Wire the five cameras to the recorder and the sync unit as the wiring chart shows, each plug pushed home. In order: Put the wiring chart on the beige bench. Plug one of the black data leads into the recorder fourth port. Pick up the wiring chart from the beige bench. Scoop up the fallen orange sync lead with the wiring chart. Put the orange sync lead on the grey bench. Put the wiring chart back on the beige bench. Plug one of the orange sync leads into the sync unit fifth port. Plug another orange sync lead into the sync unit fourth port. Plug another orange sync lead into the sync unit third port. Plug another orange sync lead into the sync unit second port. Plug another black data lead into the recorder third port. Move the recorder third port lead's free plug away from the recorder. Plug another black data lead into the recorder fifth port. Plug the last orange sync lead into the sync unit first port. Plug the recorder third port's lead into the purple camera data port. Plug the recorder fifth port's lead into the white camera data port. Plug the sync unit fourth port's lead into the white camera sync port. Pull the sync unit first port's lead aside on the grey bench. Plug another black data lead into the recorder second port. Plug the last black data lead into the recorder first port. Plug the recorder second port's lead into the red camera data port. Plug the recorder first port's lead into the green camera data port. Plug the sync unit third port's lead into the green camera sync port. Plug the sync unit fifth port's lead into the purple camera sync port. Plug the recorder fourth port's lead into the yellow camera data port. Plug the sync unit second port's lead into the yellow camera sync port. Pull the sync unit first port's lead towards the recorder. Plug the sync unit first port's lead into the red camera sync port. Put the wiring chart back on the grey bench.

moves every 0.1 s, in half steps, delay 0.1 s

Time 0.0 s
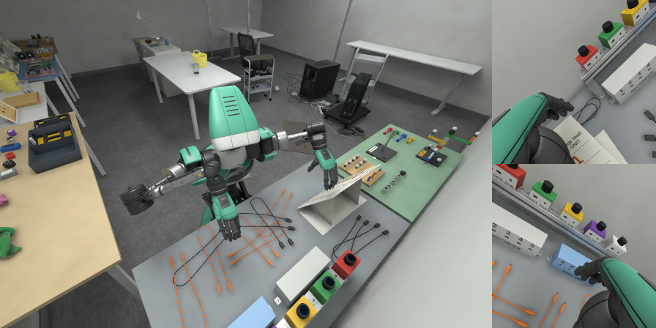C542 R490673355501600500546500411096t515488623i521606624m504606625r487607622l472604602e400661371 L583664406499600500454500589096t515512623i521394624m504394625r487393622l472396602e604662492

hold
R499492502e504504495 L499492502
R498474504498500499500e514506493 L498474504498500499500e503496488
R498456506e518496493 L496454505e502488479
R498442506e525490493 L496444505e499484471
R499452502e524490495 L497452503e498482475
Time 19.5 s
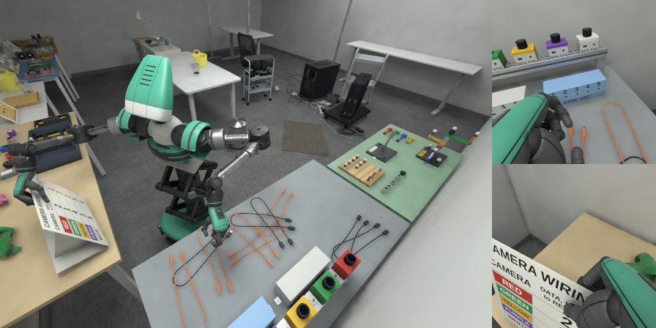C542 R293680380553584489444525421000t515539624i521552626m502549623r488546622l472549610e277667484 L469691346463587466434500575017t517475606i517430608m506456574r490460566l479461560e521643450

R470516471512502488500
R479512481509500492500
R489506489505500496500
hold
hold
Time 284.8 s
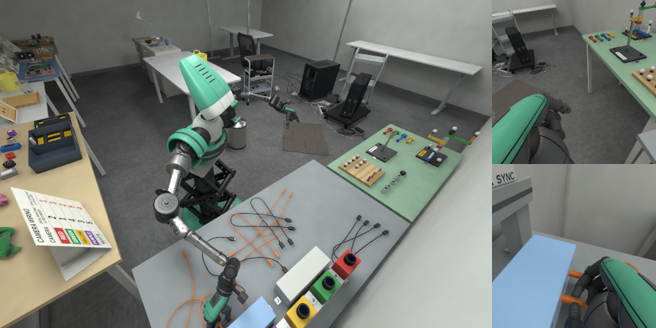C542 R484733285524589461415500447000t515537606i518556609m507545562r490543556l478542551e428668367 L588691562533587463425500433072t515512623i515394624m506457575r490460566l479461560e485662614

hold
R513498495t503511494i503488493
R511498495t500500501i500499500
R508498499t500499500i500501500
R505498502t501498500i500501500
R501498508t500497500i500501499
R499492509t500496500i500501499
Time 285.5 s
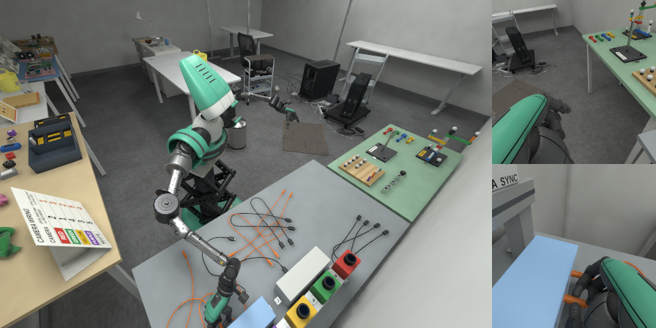C542 R485733285525588461416500446001t515536606i518559609m507545562r490543556l478542551e428668367 L588691562533587463426500433072t515512623i515394624m506457575r490460566l479461560e485662614

R494480511t501494501i500506498m500499504r500499504l501498502
R491466515t502496501i500506498m500498507l500499503
R484448520m500499508r500498507l501498506
R480436526i499501500m500499507
R471422534i500499500m500500505r500501503l500500503
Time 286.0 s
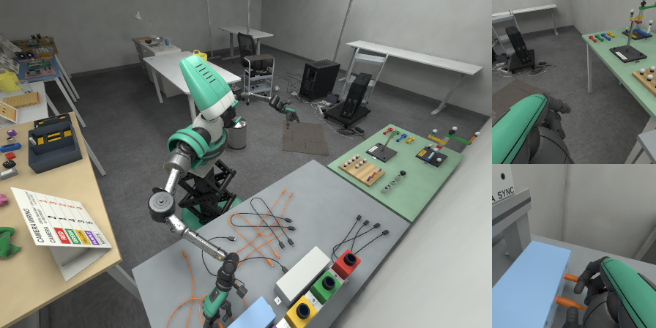C542 R483727288525588461416500446009t517530606i518566607m507543569r490541560l478540554e423665367 L588691562533587463426500433072t515512623i515394624m506457575r490460566l479461560e485662614

R465412545r500500502l500500502
R459410552i500499500r500500502l500500502
R456416555r500499503
R455436558m500500501r500499501e436474523
R458456555r500499501e445484523
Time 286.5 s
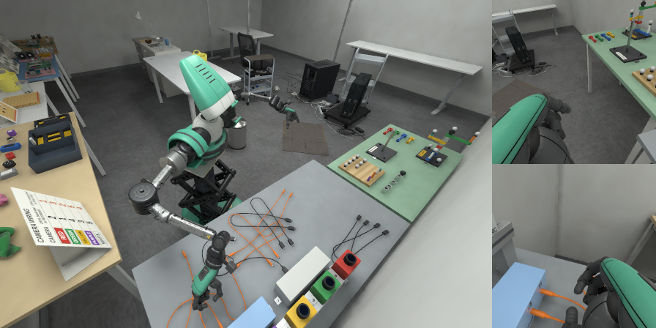C542 R474706299525588460416500446009t517530607i518565608m507543573r490541565l478540559e408656370 L588691562533587463426500433072t515512623i515394624m506457575r490460566l479461560e485662614

R473480535e466492517
hold
R498502501
hold
hold
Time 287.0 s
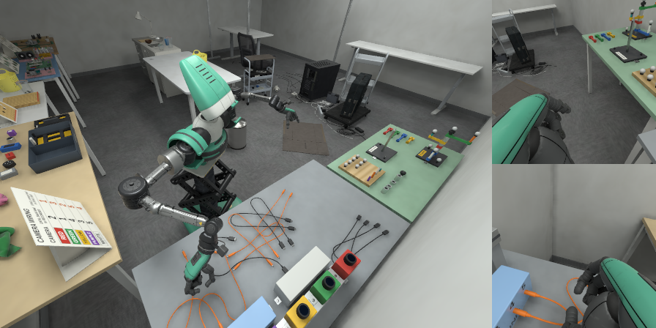C542 R468701307525588461416500446009t517530607i518565608m507543574r490540566l478540559e400654373 L588691562533587463426500433072t515512623i515394624m506457575r490460566l479461560e485662614

B502501500
B509504500
B518509500
B527514499
B534518499
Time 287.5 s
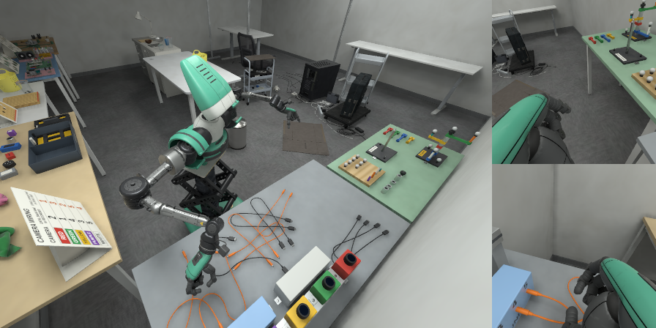C542 R471700307526588461416500446009t517530607i518565608m507543574r490540566l478540559e404654374 L591690562534587463426500433072t515512623i515394624m506457575r490460566l479461560e489662614

B540520499
B542521500
B541520500
B536518500
B530515499
